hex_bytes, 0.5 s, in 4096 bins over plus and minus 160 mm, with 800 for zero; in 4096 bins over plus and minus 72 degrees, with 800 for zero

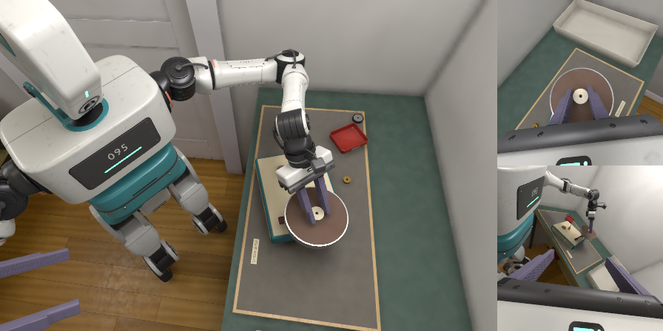R -359 554 97, 79 46 39, 58 -38 -72, 128. L 135 734 283, 28 85 -44, -84 0 -54, 36. Base. Camera 963, -5 86 50, 100 6 0

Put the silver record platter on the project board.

80080080080080080000096F9BDD0A85980476CFFF800800800
